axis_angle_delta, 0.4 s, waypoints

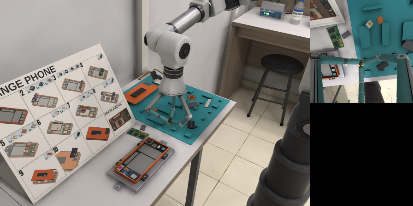R 394 22 25, 0 0 -100, -65 -76 0, 13, tips 0 -13 167, 11 7 167, -12 6 167. Base. Camera 50 680 626, 43 -70 -56, -84 -54 3

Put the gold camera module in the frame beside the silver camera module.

position: -0.4 9.9 -0.5; rotation: 0.02 -0.02 1.00 6.3; gripper: 0.0; thumb: 0.0 0.4 -0.2; index: -0.4 -0.3 -0.3; middle: 0.3 -0.3 -0.2
base: 0.0 0.0 0.0
